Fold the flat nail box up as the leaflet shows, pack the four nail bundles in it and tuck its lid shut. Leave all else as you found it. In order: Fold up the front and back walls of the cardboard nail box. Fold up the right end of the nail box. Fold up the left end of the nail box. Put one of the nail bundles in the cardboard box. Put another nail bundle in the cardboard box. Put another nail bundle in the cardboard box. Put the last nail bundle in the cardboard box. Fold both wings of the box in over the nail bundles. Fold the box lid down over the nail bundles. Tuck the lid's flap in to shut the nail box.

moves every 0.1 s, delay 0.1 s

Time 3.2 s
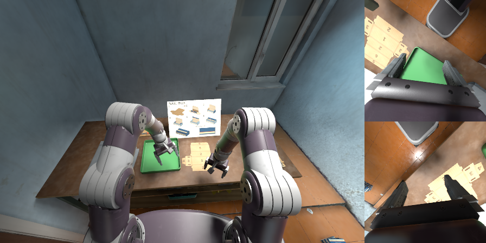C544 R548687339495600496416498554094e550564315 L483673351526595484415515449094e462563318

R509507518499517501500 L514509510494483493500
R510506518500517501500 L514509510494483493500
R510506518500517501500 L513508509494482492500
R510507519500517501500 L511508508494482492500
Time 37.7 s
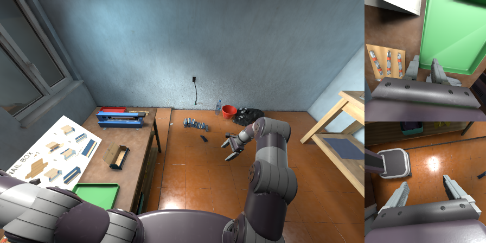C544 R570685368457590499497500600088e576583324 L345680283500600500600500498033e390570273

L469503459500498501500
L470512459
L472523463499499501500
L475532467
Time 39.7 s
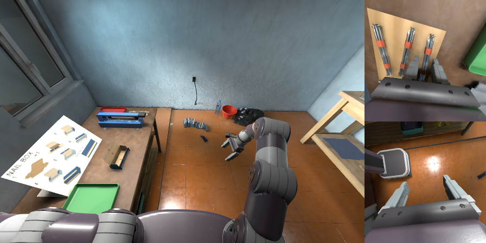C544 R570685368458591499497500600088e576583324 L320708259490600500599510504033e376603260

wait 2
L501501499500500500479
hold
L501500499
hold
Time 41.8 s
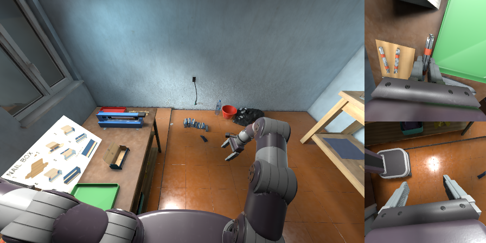C544 R570685368458591499497500600088e576583324 L339686283489599500599511502018e388575274

L538499545500502500500
L538499544
L538498545501502500500
L538499545
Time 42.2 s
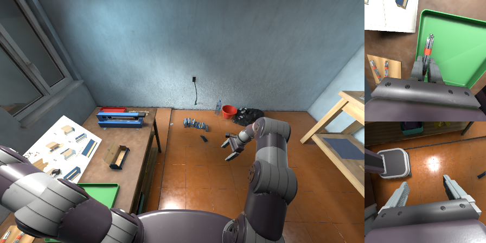C544 R570685368458591499497500600088e576583324 L354686301489599499599511500018e395570286

L538499544501502499500
L538499545
L537498545
L538499545501501499500
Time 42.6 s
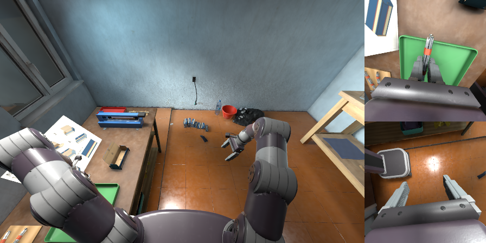C544 R570685368458591499497500600088e576583323 L369686319489599500599511497018e404569298

L538499544501502499500
L537499545
L534500547501502500500
L529502550
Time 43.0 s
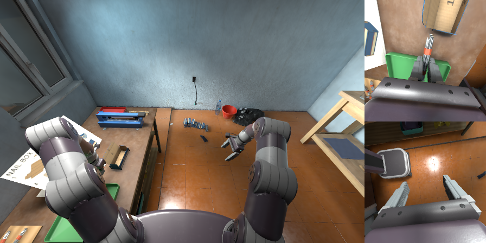C544 R570685367458591499497500600088e576583323 L385686340489599500599511495018e416571312

L520504553501502499500
L511506556
L506507557501501500500
L505507553501501500500
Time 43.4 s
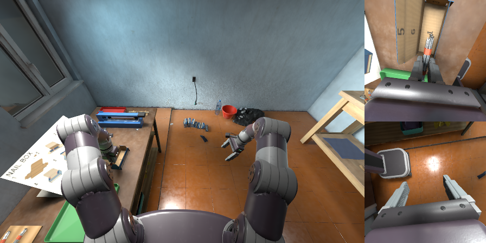C544 R570685367458591499497500600088e576582323 L392688363490599500599510493018e421581323

L504504533501501500500
L502500513
hold
hold
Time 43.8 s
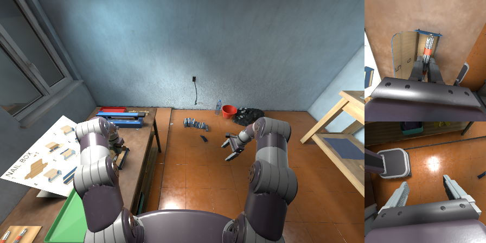C544 R570685367458591498497500600088e576582323 L393690374490599500599510492018e422587326

hold
hold
L496514494
L493529488
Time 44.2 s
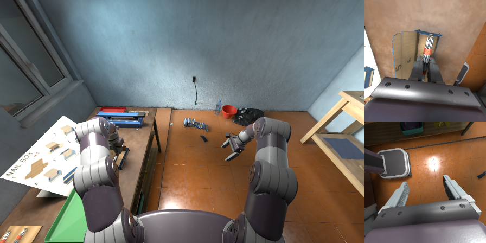C544 R570685367457590499497500600088e576582323 L393690374490599501599510492018e421588327

L493534490500500501500
L494530496
L495526499501500503500
L495521499501500503500
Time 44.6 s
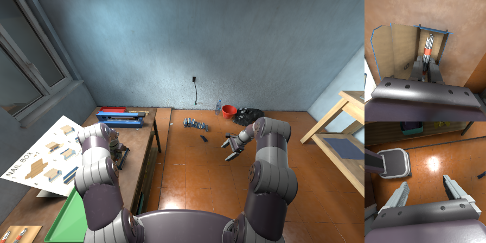C544 R570685367458591499497500600088e576582323 L390704371489599500599511492018e419598328

L497513499
L499506499500500501510
L500501499500500501505
L501497499
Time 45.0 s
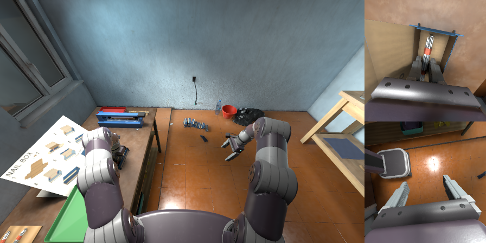C544 R570685367457591499497500600088e576582323 L389710371486599501599514492028e419601329

L503485499500500499500
L506471499500500498500
L506457498500500498500
L505453493500500498500
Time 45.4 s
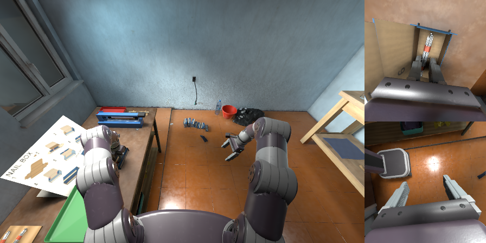C544 R570685367457591498497500600088e576582323 L390702371488599501599512492023e420592327

L502465475
L498481456
L496493444499501500500
L494497443499501501500
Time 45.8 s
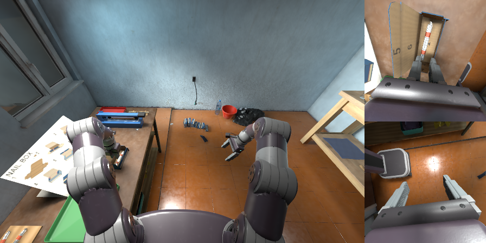C544 R569685367457590498497500600088e576582323 L390690362489599501599511492023e419581321

L492498443
L488499444500500501500
L478499448
L468500453499500501500
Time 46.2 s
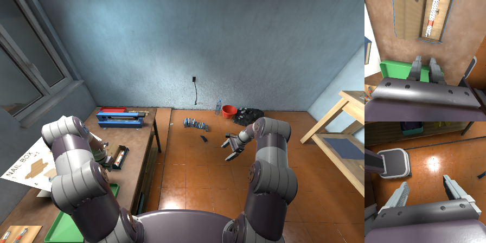C544 R570685367457590498497500600088e576583323 L386690337487599502599513491023e413571308

L461501456499501502500
L458501459
L457501459
L457500460500500502500
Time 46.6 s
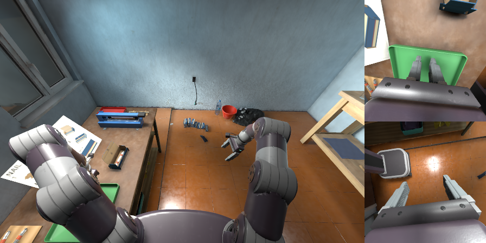C544 R570685367457590499497500600088e576583323 L373690322486599502599514490023e405571300

L458500459
L458500459499501502500
L457501459499501502500
L458501460
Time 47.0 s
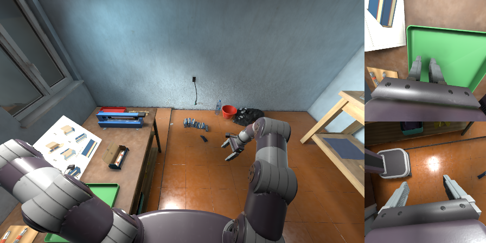C544 R570685368457590499497500600088e576583324 L354691304485599502598515489023e393574286

L457500460500500502500
L458500459
L458500459500500502500
L458501458500501502500
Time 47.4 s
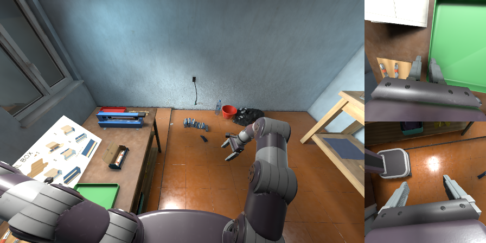C544 R570685368457590499497500600088e576583324 L339692290484599502598517489023e387578278

L459501459500501502500
L460502458499501503510
L463505456
L466508454500500502500
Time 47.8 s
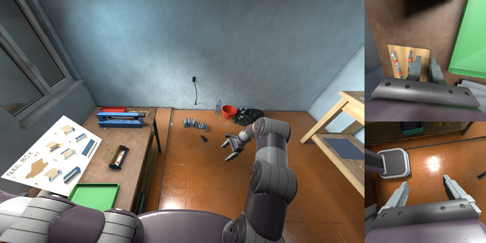C544 R570685368457590499497500600088e576583324 L322693274482598503598518488033e381586267

L467510454
L470510456500500502500
L481506471
hold
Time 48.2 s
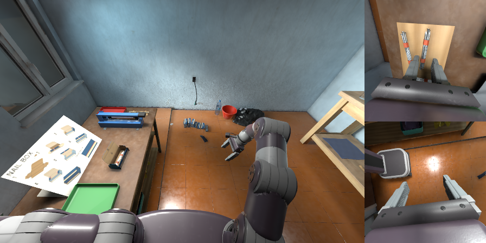C544 R570685368458591499497500600088e576583324 L308697256481598503597520488033e376600256

L499499497
L501499499
L501501501
L501508510
